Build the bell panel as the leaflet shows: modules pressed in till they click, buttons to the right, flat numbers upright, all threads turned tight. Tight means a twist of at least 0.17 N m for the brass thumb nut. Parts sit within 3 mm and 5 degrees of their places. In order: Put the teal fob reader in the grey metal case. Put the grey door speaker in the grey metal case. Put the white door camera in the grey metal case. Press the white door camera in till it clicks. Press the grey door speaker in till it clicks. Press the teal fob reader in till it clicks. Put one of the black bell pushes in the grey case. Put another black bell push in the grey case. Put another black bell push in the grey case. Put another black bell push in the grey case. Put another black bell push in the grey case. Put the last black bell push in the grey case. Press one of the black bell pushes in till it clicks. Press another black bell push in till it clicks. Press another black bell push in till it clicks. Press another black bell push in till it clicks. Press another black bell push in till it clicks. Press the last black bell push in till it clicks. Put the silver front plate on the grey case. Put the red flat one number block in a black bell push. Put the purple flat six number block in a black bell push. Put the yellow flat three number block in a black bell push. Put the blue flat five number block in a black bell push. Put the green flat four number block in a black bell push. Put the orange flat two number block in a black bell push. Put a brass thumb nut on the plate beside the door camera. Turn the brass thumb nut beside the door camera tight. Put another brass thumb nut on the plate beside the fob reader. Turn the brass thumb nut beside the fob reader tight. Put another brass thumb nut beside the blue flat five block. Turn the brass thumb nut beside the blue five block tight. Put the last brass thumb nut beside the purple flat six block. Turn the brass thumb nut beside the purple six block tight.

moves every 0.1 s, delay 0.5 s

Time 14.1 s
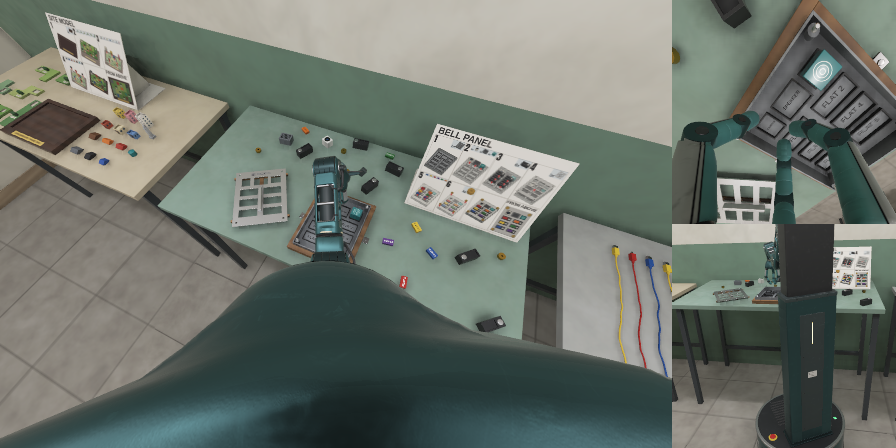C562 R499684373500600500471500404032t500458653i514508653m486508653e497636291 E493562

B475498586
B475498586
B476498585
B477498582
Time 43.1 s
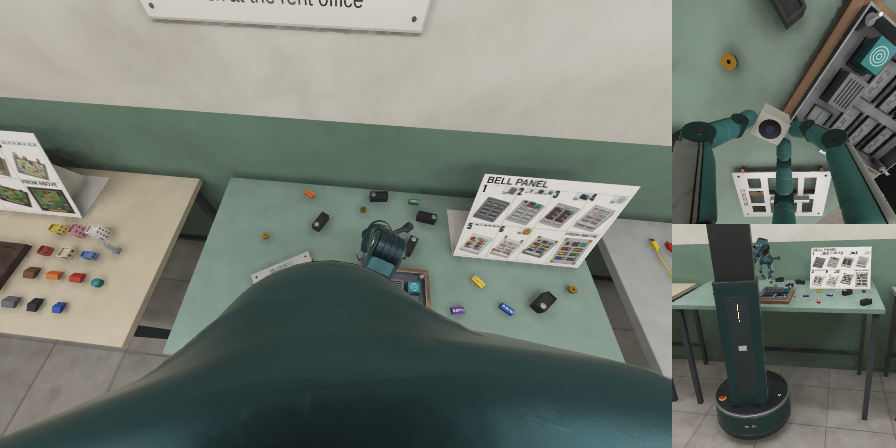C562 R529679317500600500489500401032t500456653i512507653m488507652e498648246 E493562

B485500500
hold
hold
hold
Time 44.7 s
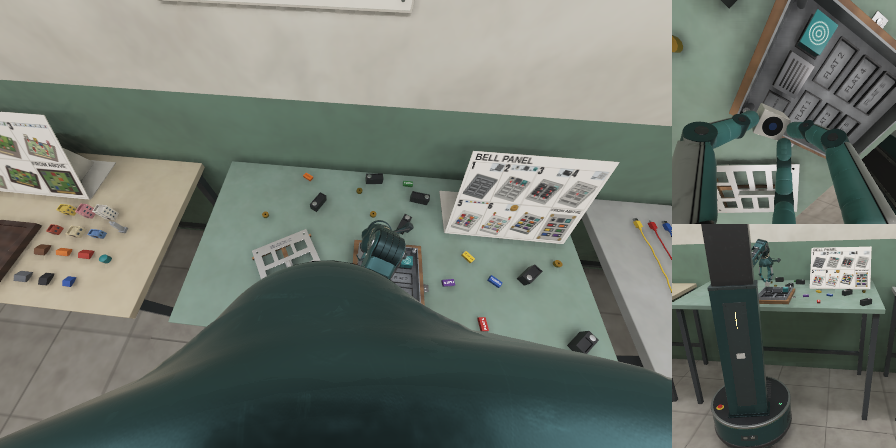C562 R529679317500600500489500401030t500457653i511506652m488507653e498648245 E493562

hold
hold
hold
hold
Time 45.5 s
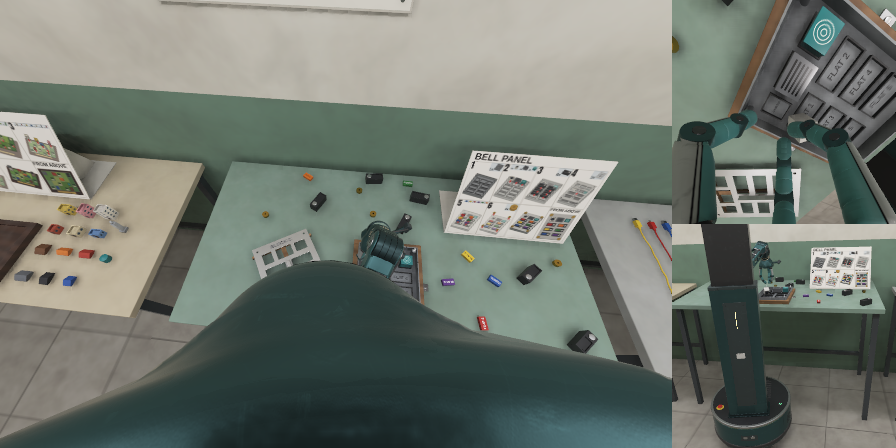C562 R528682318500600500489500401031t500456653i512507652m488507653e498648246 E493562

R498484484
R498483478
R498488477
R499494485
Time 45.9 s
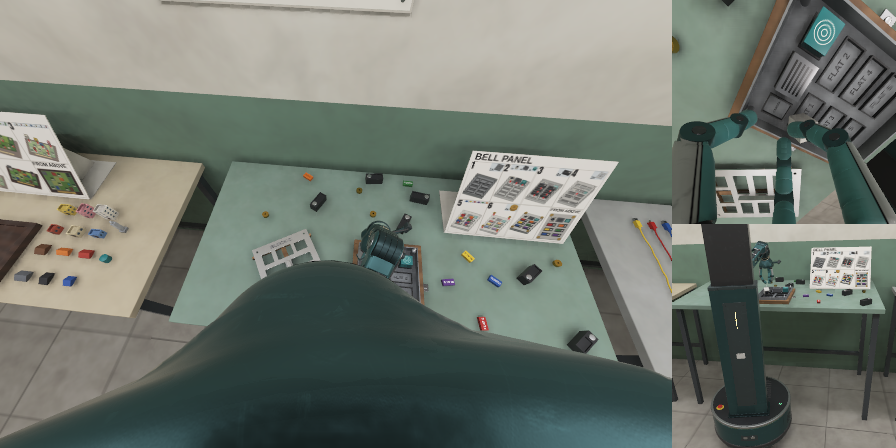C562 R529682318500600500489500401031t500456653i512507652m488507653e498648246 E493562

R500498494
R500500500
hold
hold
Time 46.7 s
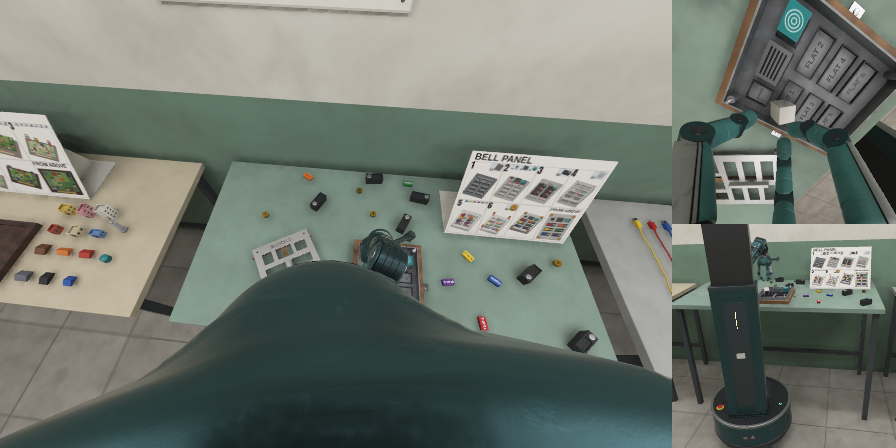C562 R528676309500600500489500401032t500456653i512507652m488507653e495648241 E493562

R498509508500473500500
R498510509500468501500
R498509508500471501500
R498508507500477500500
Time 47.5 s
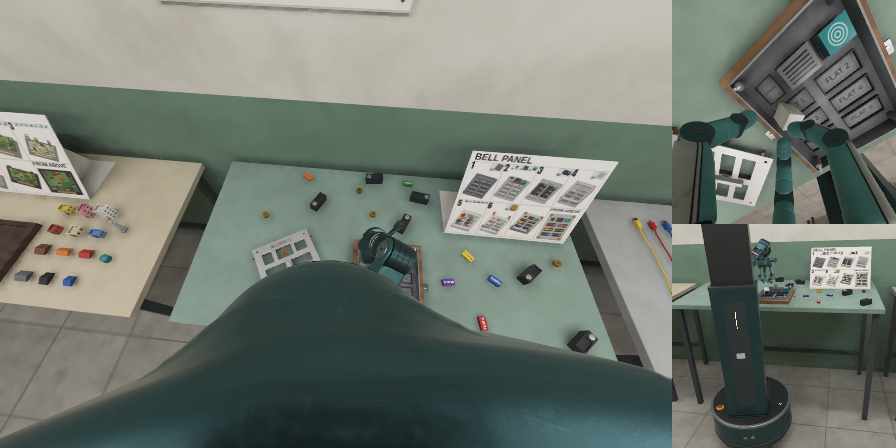C562 R527680312500600500528500404032t500456653i512507652m488507653e497648245 E493562

B499500500
B490500500
B475500500
B460500500
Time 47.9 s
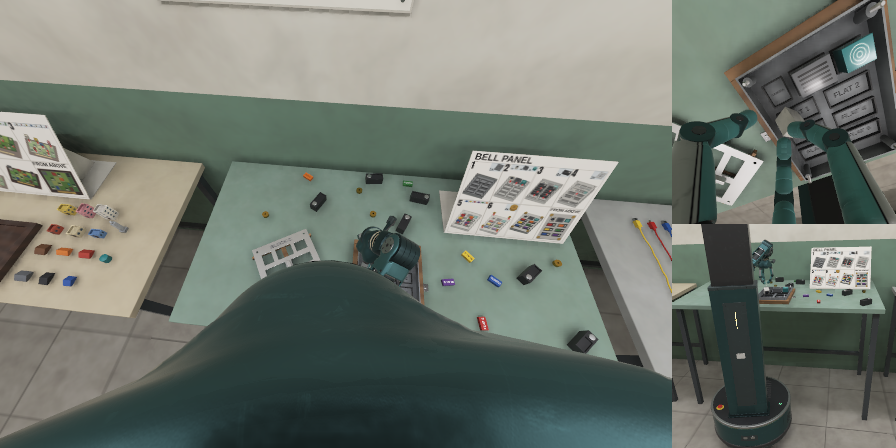C562 R526682314500600500543500410032t500456653i512507652m488507653e499648248 E493562

B453500500
B456500500
B467500500
R499501504500500500500 B484500500
hold
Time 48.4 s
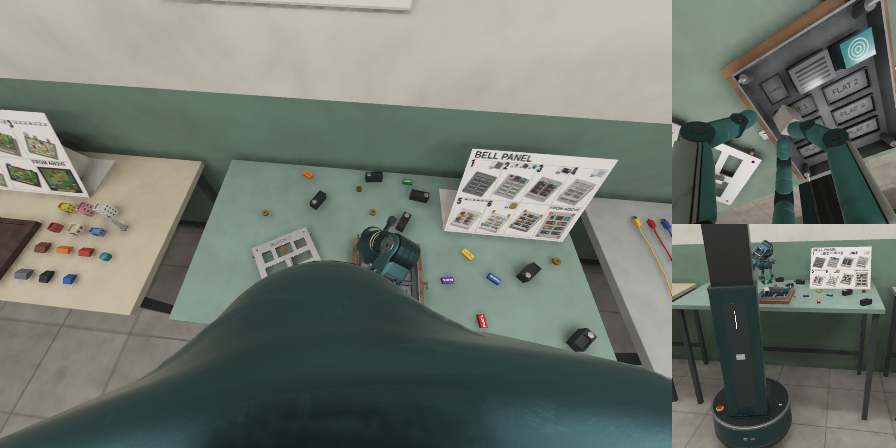C563 R527682312500600499543499410032t500456653i512507652m488507653e499648245 E493562

hold
hold
hold
hold
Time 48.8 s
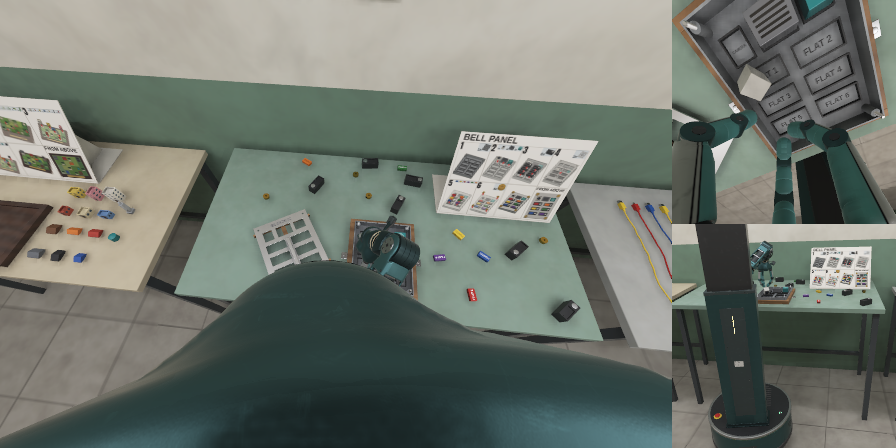C562 R526681315500600501543501410032t500456653i512507652m488507653e499649251 E493562

hold
R500501502
hold
hold
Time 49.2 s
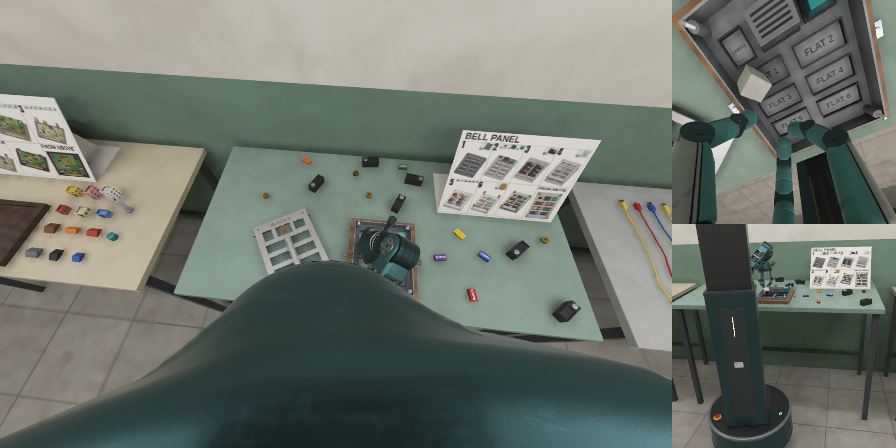C562 R526682313500600500543500410032t500456653i512507652m488507653e499648245 E493562

hold
R499499501513494506500
R498499505525488511500
R498501507534482511500
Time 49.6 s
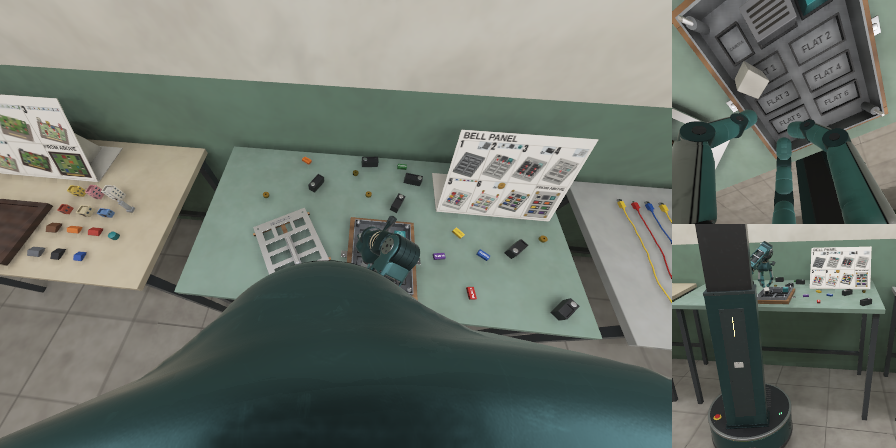C562 R526681314500600500543500410032t500456653i512507652m488507653e499648248 E493562

R498503508537479508500
R499505506540480504500
R500508504539484502500
R500512502530491501500
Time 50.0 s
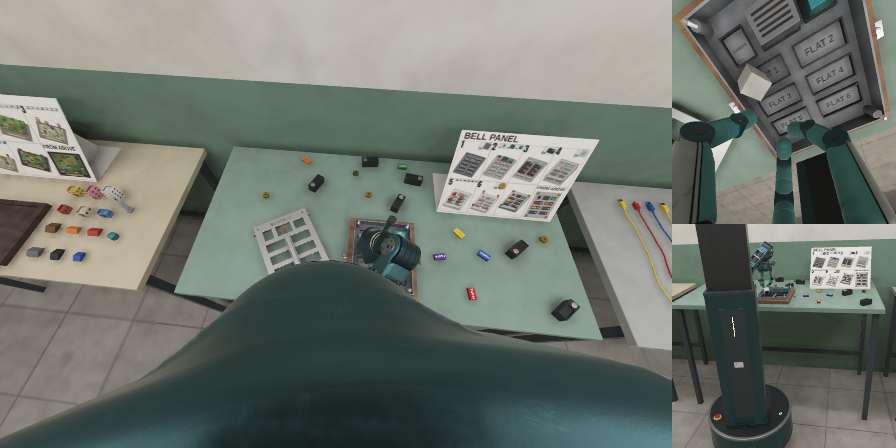C562 R526682314497600506546507411032t500456653i512507652m488507653e498648246 E493562

R500513501519496501500
R500509501509499500500
hold
R500501500
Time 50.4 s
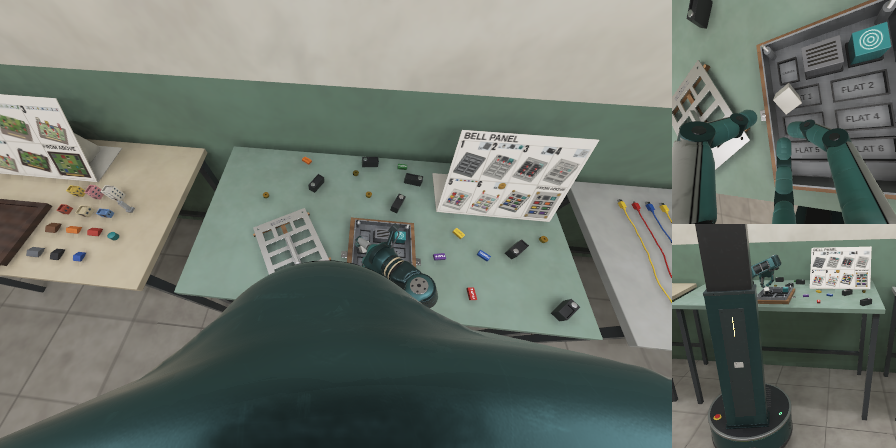C562 R525682318478583550563552442032t500456653i512507652m488507653e493648243 E493562

hold
hold
hold
hold
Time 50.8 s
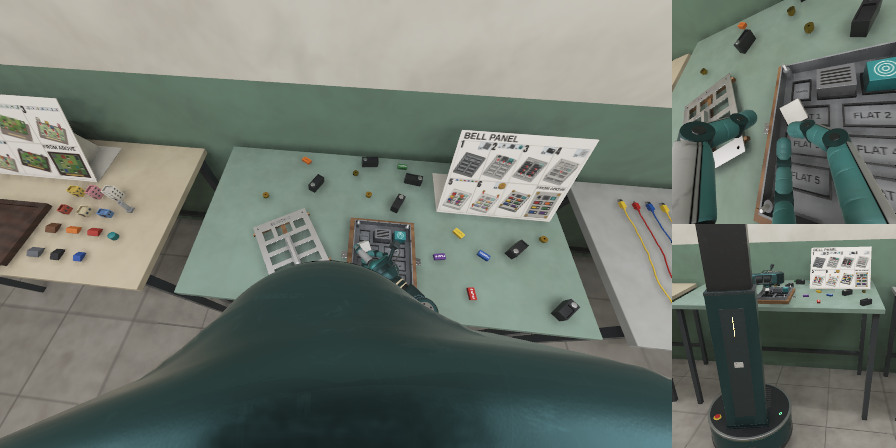C562 R524686319471563572566567467032t500456653i512507652m488507653e494648245 E493562

Rt500518501i509505500m503498500
Rt500512504i510506500
Rt500513503i511506501
Rt500517499i513507501
Rt500521497i513508501
Ri513508500
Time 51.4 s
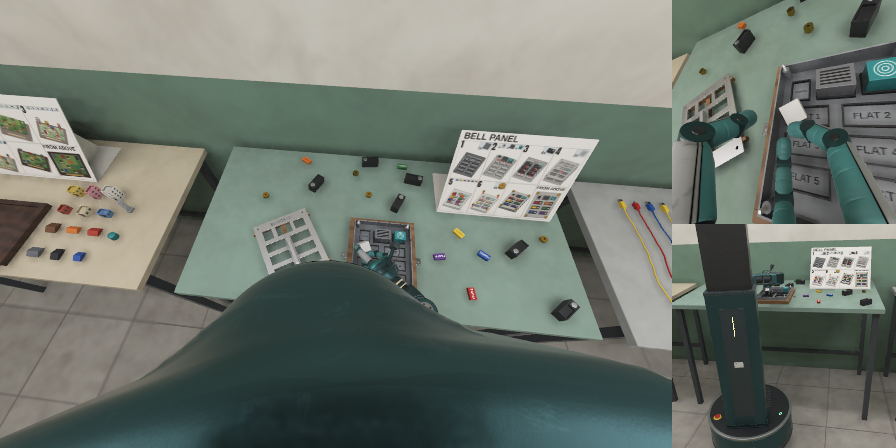C562 R525686319472564572566567467031t500456653i512507652m488507653e494648245 E493562

Ri514508500
Ri511506499
hold
hold
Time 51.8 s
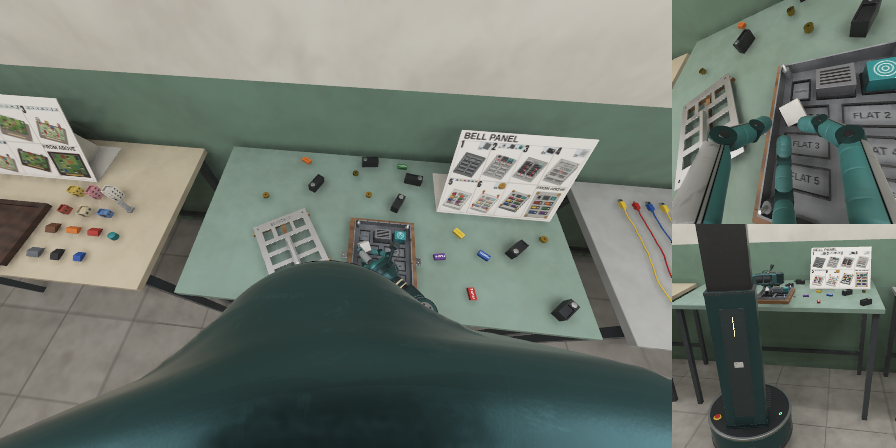C562 R525686319472564572566567467025t500479655i526515653m491505653e494648245 E493562

hold
R496507503
R492514507501501500500
R491516511
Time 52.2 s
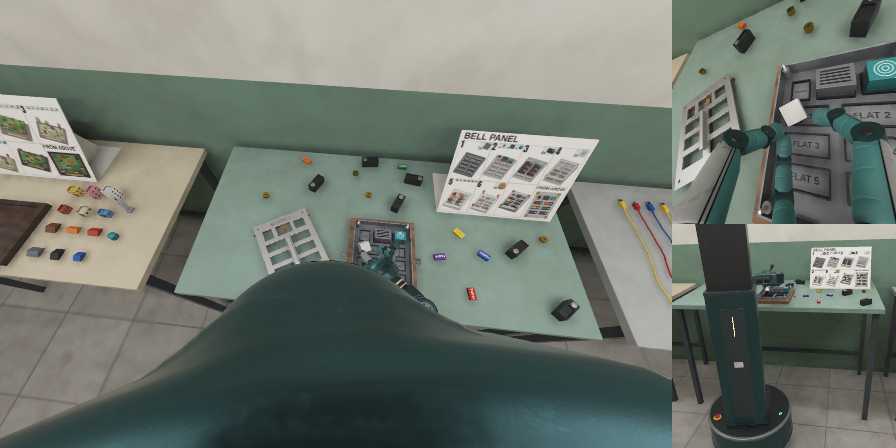C562 R525686319472564572566567467029t500490653i541524653m491505653e494648245 E493562

R493513513
R497509512
R499506508
R501503504
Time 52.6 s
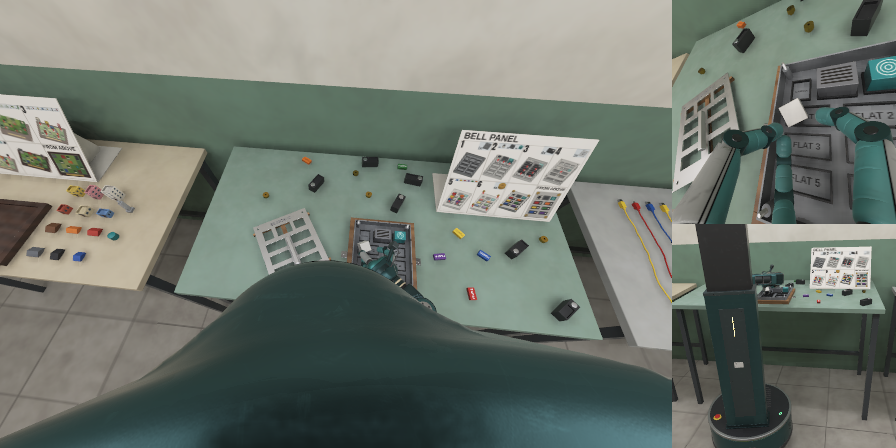C562 R524688320472564572566567466031t500490653i543525652m491505653e494648245 E493562

hold
hold
hold
hold
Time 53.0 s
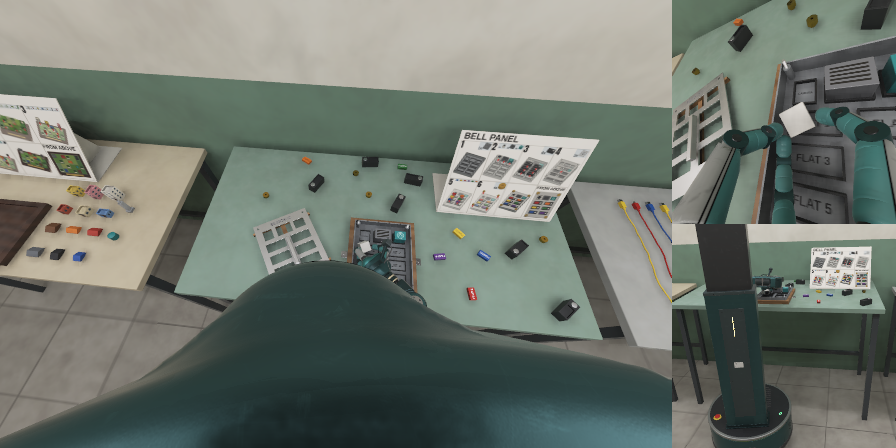C562 R521693325472563573566567467031t500490653i543525652m491505653e495648245 E493562

Ri490494501
hold
Ri492495500
hold
Ri495497498
Rt500500499i493496498m501500499
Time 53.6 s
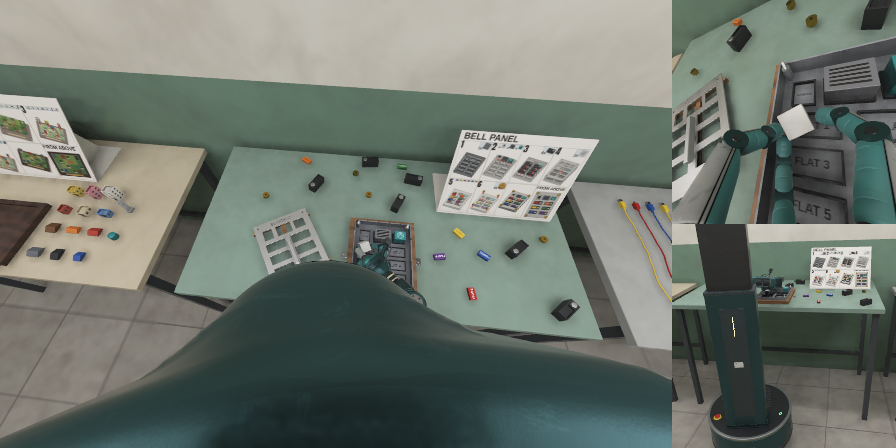C562 R522694326473563573566567467031t500490653i543525652m491505653e496648245 E493562

Ri491495498
Rt500501498i491495498m501499498
Ri490494498m502499498
Rt500502499
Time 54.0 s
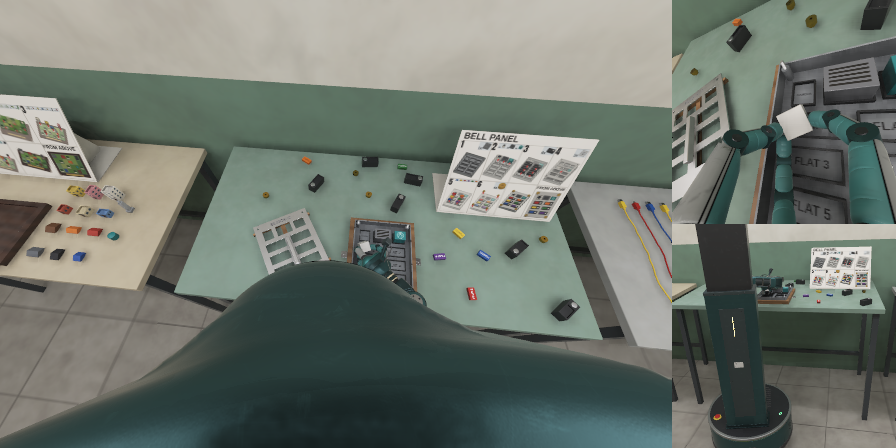C562 R521694326473563573566567467025t500490653i536521653m491505653e496648245 E493562

Rt500502500i489494498m503498499
hold
Rt500500501i506503500m501500501
Rt500501501i510506499
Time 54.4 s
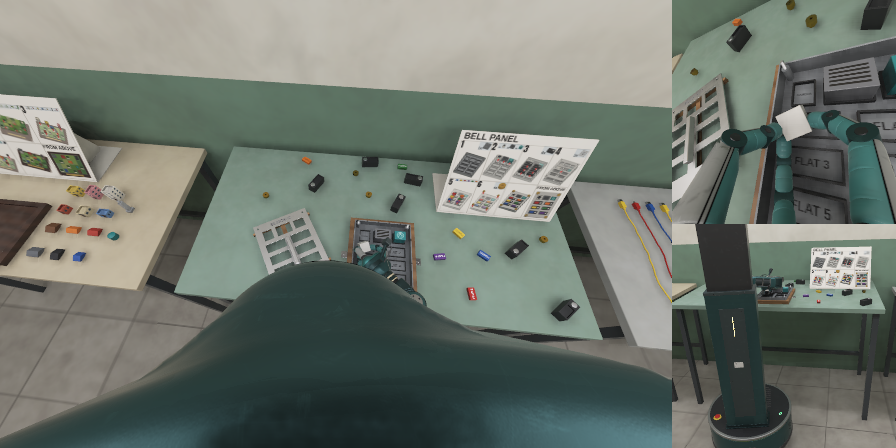C562 R521694326473563573566567467024t500489652i534520652m491505652e496648245 E493562

Ri514508499m501499501
Ri507504499
Ri499499500
Rt500500499i495497500m500500499
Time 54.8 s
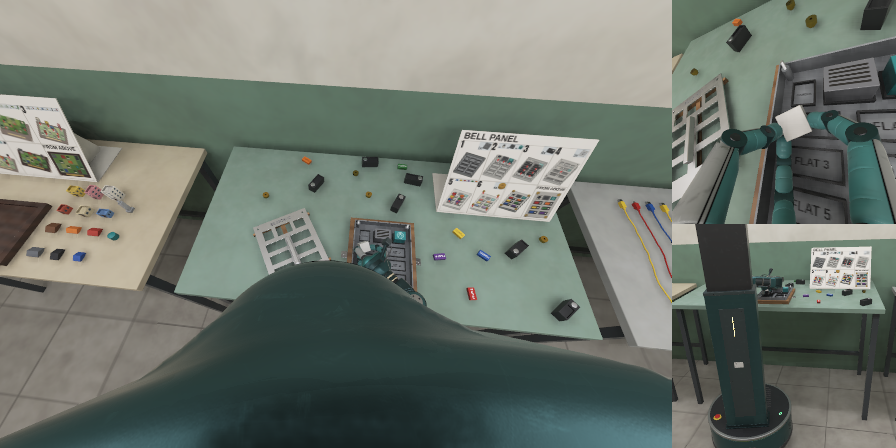C562 R522694326473563573566567467024t500489652i534520652m491505652e496648245 E493562

Ri495497501
hold
Rt500499500
hold
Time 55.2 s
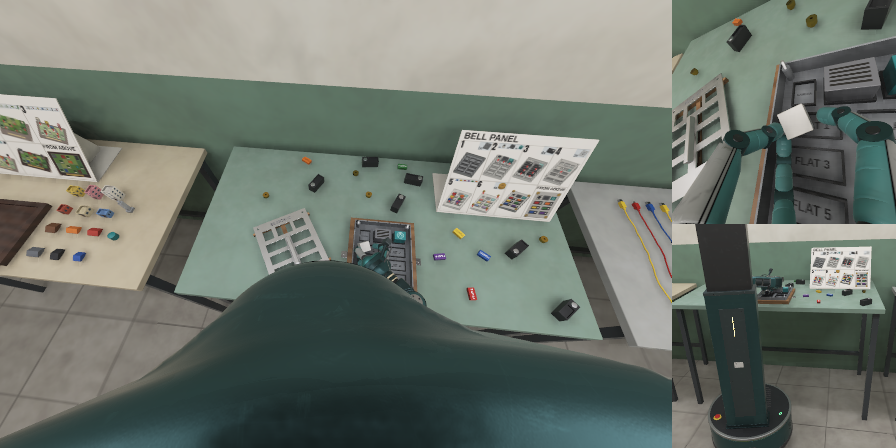C562 R521694326472563573566567467032t500490653i546526652m491505653e496648245 E493562

hold
R499500502499502500500
R498500503498503500500
R498500504498503499500
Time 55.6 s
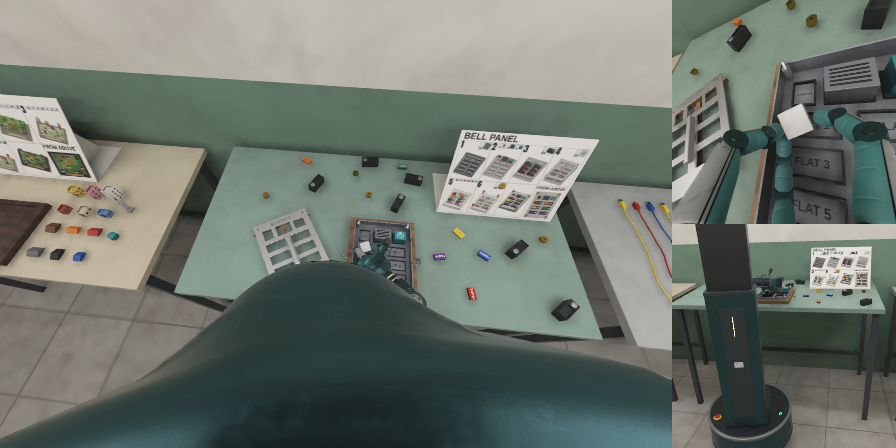C562 R521694326472563573566567467027t500490652i540523652m492505652e496648245 E493562

R499500503499503499500
R500500502499502500500
hold
hold
R500500500
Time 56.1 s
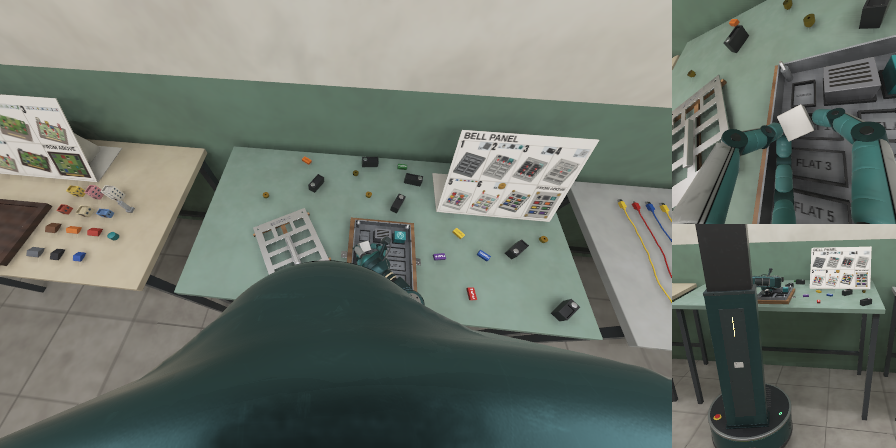C562 R521694326475564572565567464028t500490652i540523653m491505652e495648244 E493562

hold
hold
Ri494496500
hold
hold
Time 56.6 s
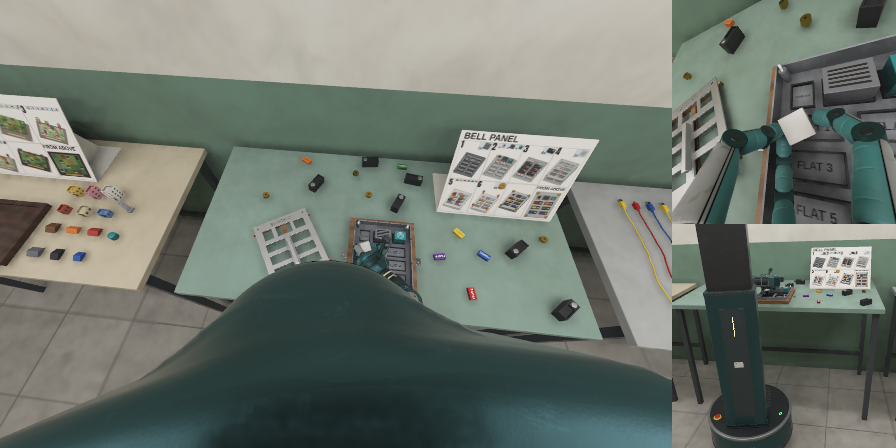C562 R521694327476565572565566461028t500490652i540523653m491505652e494648244 E493562

Ri496497500
Ri494496499
Rt500501500i492495498m499500500
Ri490494498
Ri489494498
Rt500502500
Ri489493497m501500500
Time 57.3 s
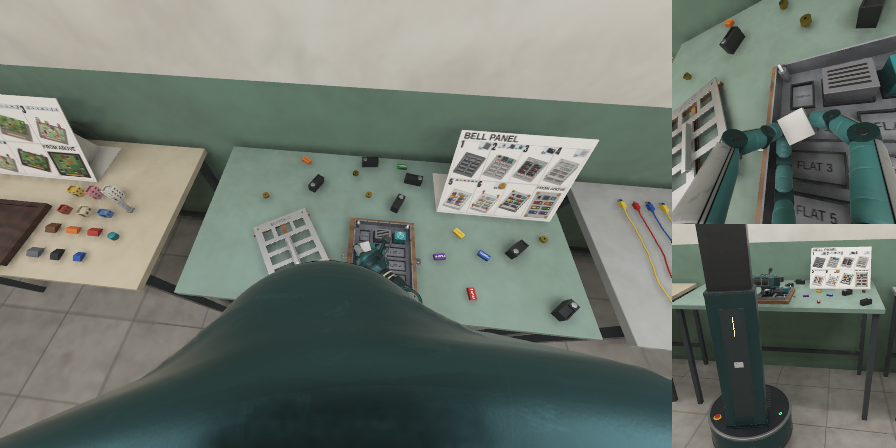C562 R521694327476565572565566461025t500489652i536521653m491505652e494648244 E493562

Rt500503499
hold
R500499500
R500496500
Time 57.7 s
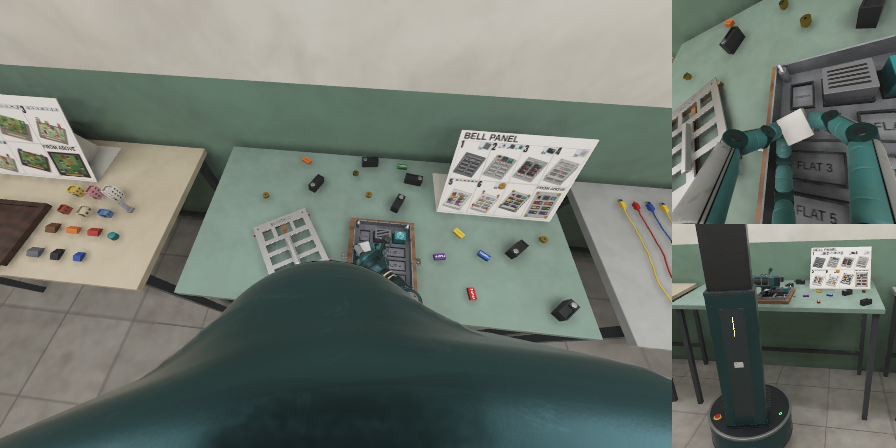C562 R521694327476565572565566461024t500489653i534520653m491505653e494648244 E493562

R500491500
R500484500
R502480501499500499500
R509476504492500498500
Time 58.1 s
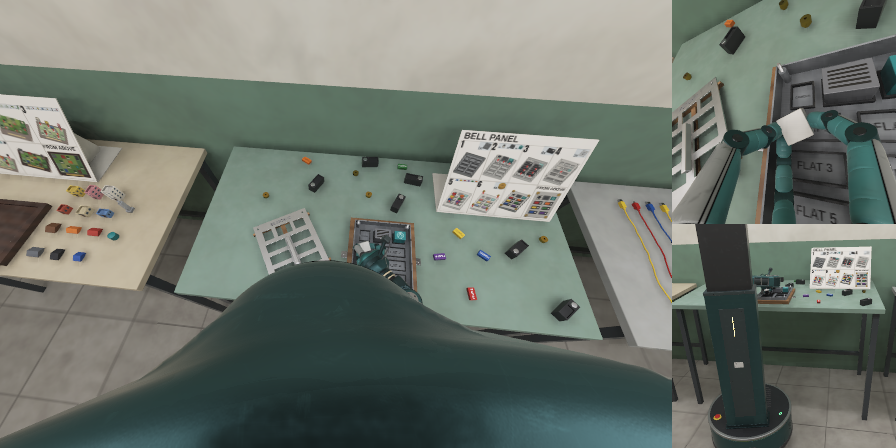C562 R521694327476565572565566461024t500490653i534520653m491505653e494648244 E493562

R518476508484500496500
R526482512478501494500
R530491512474502494500
R531496511473502493500
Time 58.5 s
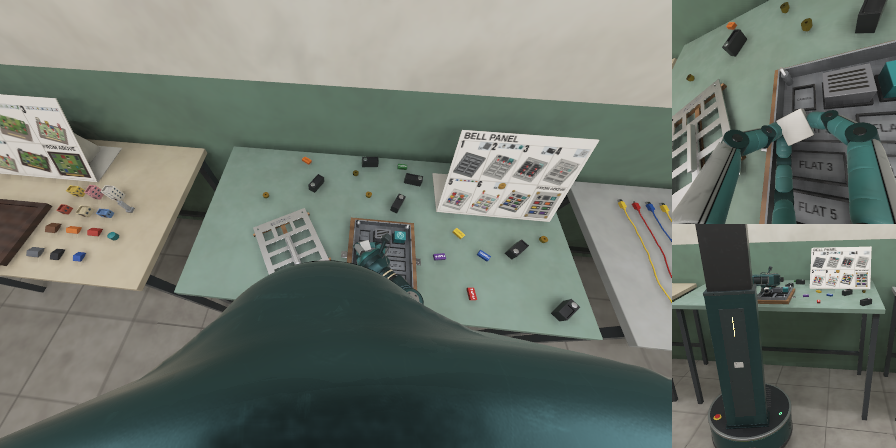C562 R521690327476565572565566461024t500490653i534520653m490505653e493648243 E493562

R532498510472502493500
R532499508472502493500
R532500506472501493500
R532500503472501493500
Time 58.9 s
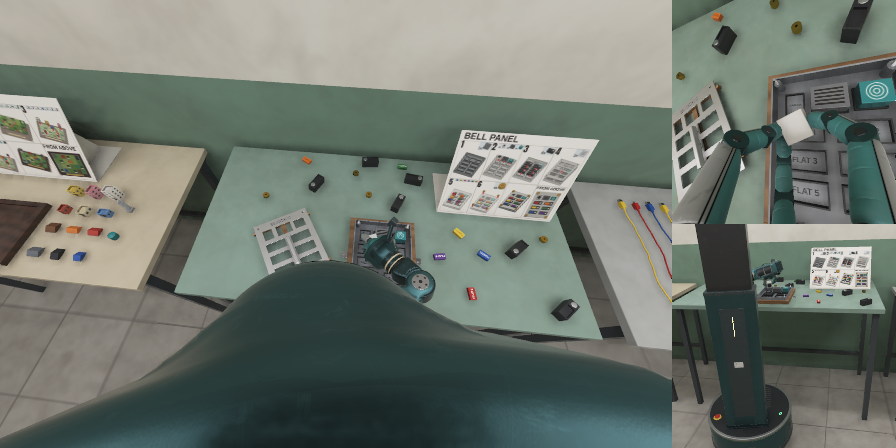C562 R528682330481579558568553449024t500490653i534520653m490505653e499648247 E493562

R533500501473501493500
R533500497473502493500
R532501493474502493500
R531501489475501493500
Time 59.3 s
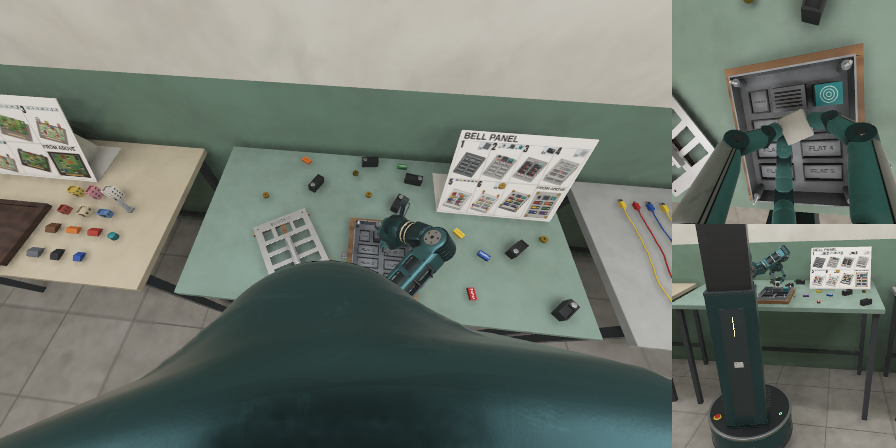C562 R541682333490597522570523432024t500490653i534519653m490506653e514645262 E493562

R532501484475501493500
R531501479477501494500
R529502474479501495500
R526502469482500495500
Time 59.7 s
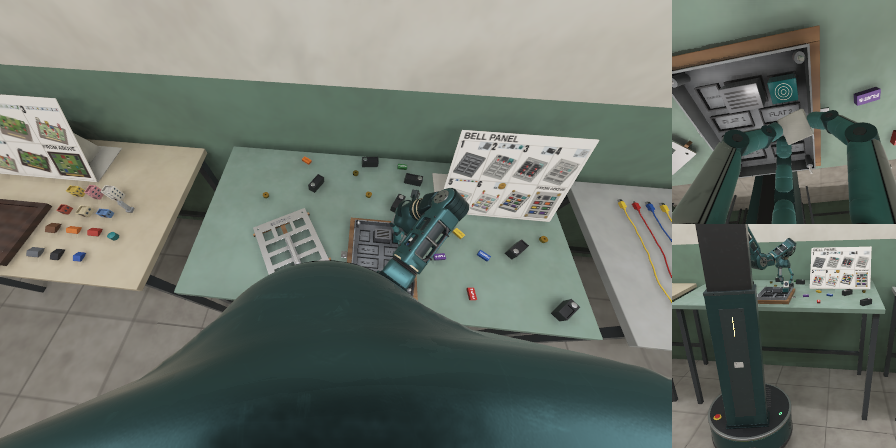C562 R555682332499598483569488428024t500490653i534519653m490506653e526637280 E493562

R524502465485500495500
R521504462488500496500
R518507461490500497500
R514515463492500498500
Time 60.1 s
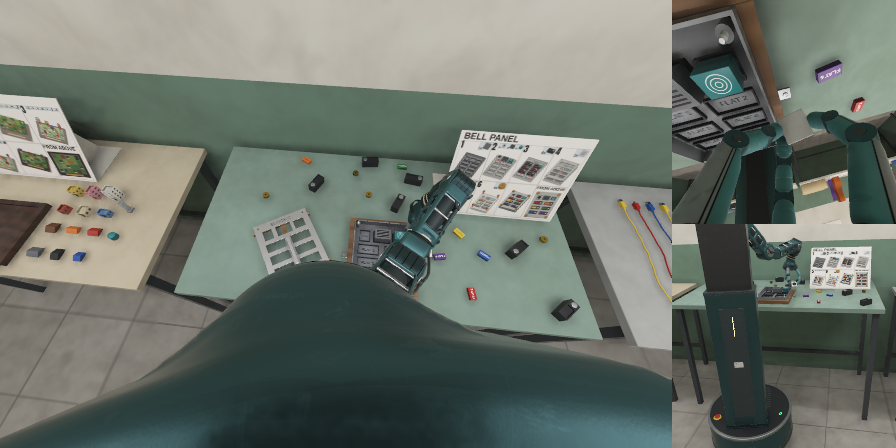C562 R569682324507586449565457437024t500490653i534519653m490506653e535626291 E493562

R510522469495500499500
R506524480497500499500
R503519491
R501510498
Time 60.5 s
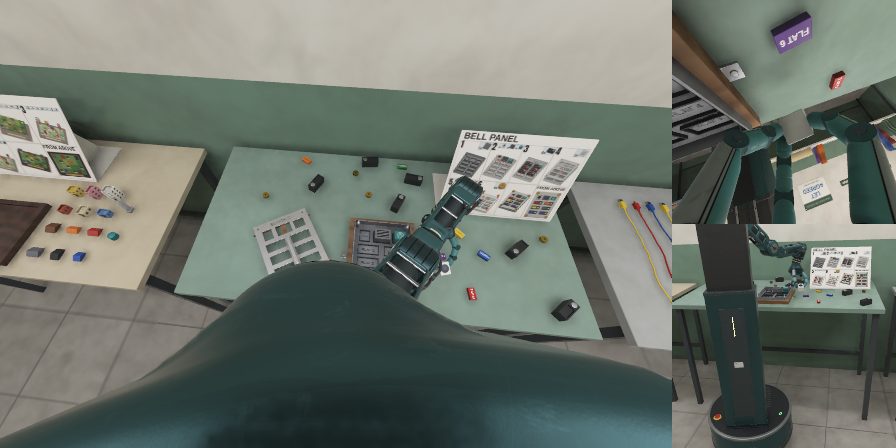C562 R579683310511571431561440448024t500490653i534519653m490506653e539623292 E493562

R500504500
hold
hold
hold
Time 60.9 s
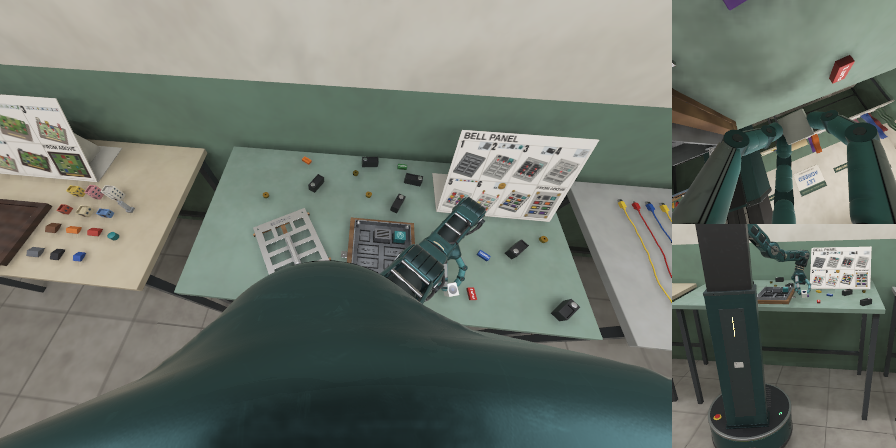C562 R584691297512565425560435454024t500490653i534519653m490506653e541625288 E493562

hold
hold
R499502500
R500505500
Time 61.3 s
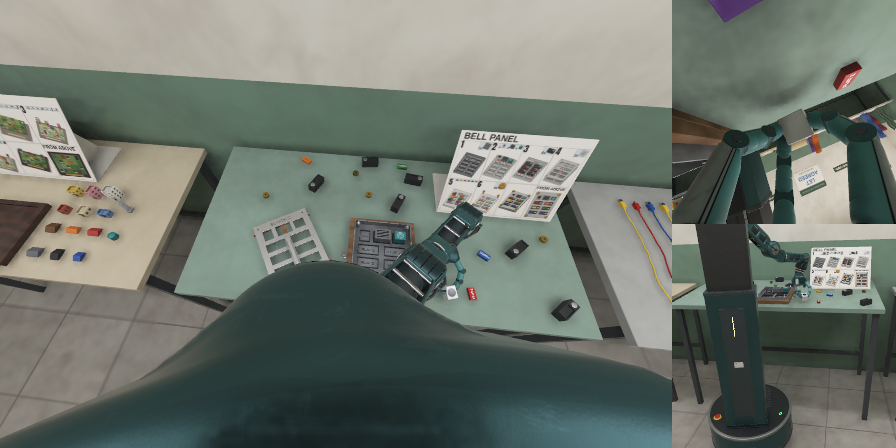C562 R584694296513565425560435454024t500490653i534519653m490506653e542624288 E493562

R500507500
R500508501
R500508501
R500506500
R500503500
hold
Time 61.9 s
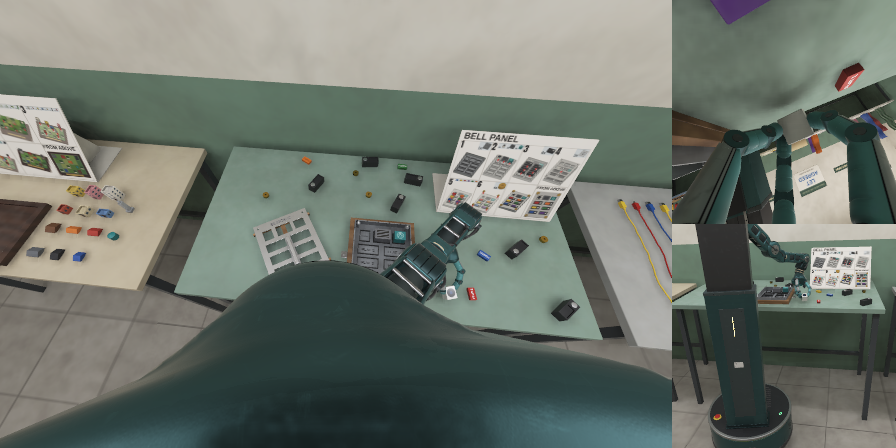C562 R584695296513565425560435454024t500490653i534519653m490506653e542624288 E493562

hold
Rt500490500i510506500m498501500
Rt500489498i516510500m496502500
Rt500489497i518510500m495503500
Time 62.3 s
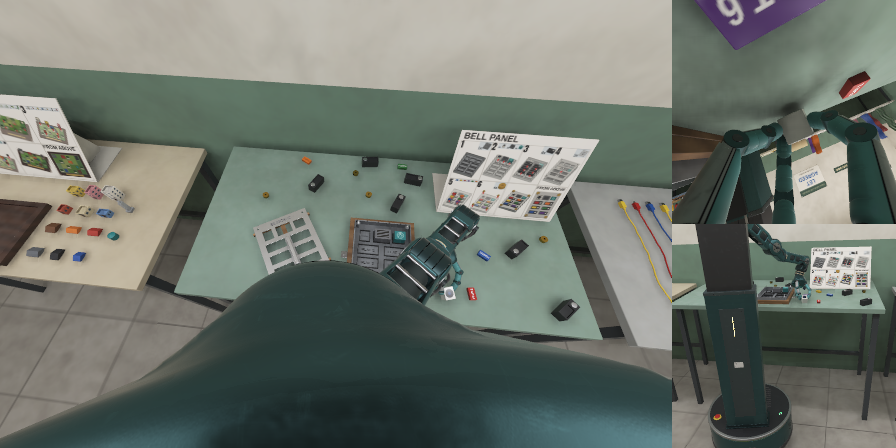C562 R584698296513565425560435454024t500490653i534519653m490506653e544621290 E493562

Rt500496500i510506499m498501500
Rt500502502i500500499
Rt500505502i495497500
hold
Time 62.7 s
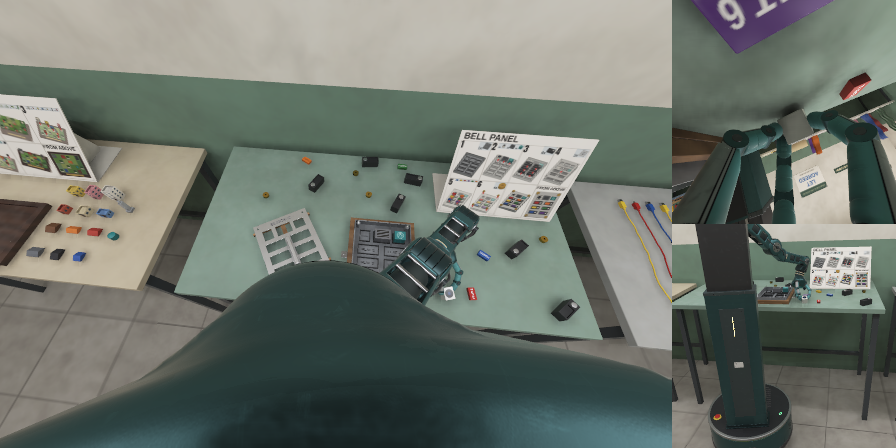C562 R584698296513565425560435454026t500488653i535520653m490506653e544621290 E493562

Rm500500499
hold
Rt500501500
hold
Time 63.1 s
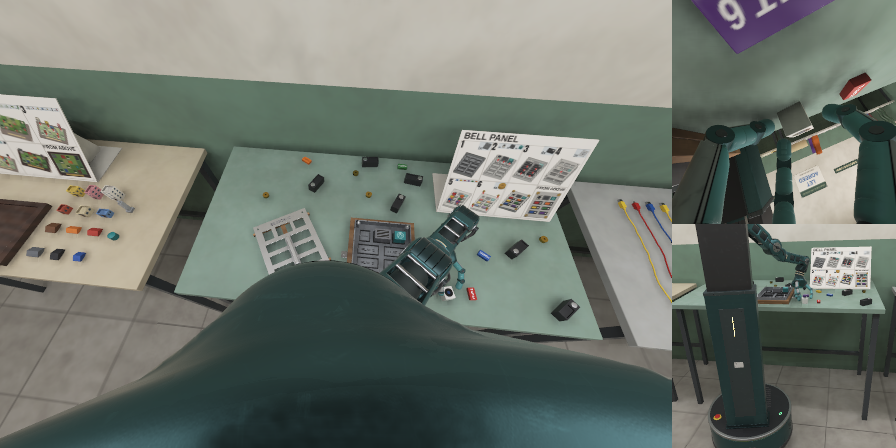C562 R584698296513565425560435454046t500479652i550529652m486508653e544621290 E493562

hold
R499497503
R499493507
R498488512
R498484514
R498481514
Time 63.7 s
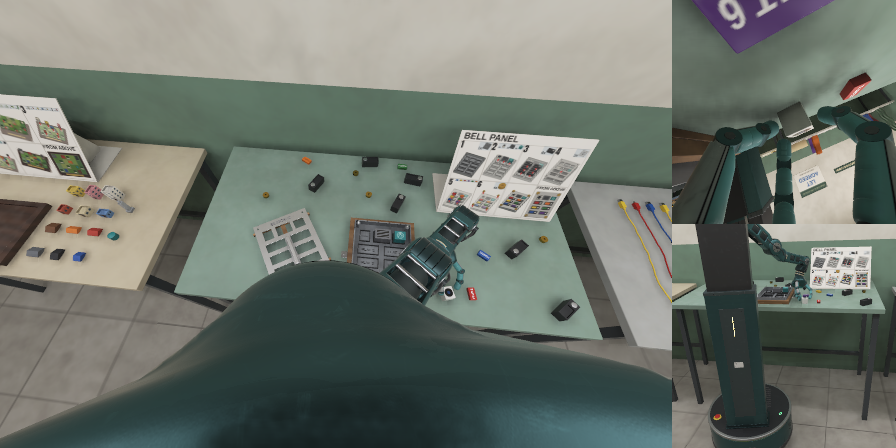C562 R584698296513565425560435454039t500484653i545526653m487508652e544621290 E493562

R498479512
R498482510
R498488506
R499494503
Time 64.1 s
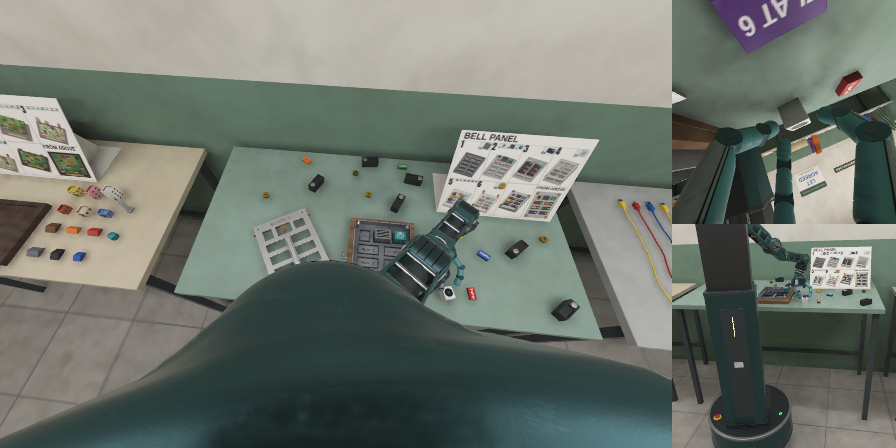C562 R583695300513565425560435454039t500484653i545526653m487508652e543620291 E493562

R500498501
hold
hold
hold
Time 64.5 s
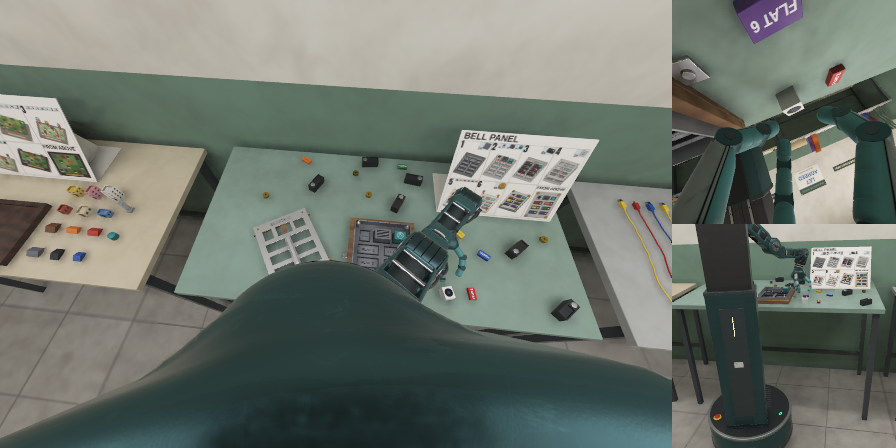C562 R582687304513565425560435454039t500484653i545526653m486508652e542620293 E493562

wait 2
R501495499506502499500
R502490497512505497500
R504491489518509494500
R507494482521513492500
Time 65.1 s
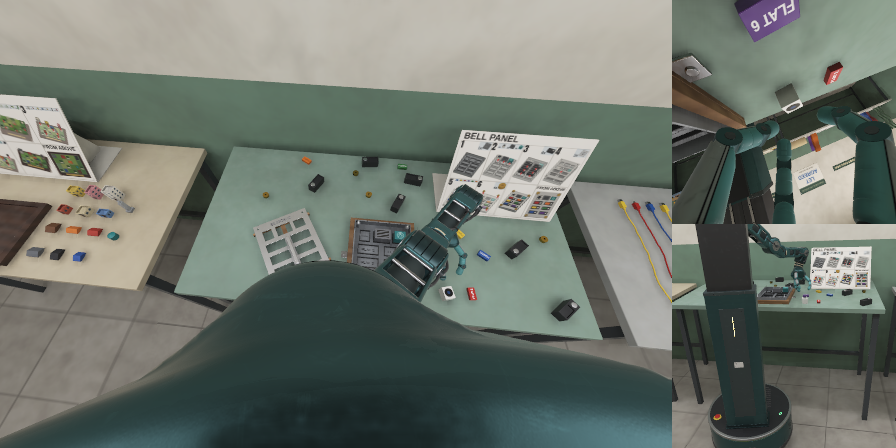C562 R582686305513565425560435454039t500484653i545526653m486508652e542620293 E493562

R510497473526515492500
R512499466531516495500
R512504465534518498500
R512510470534521500500
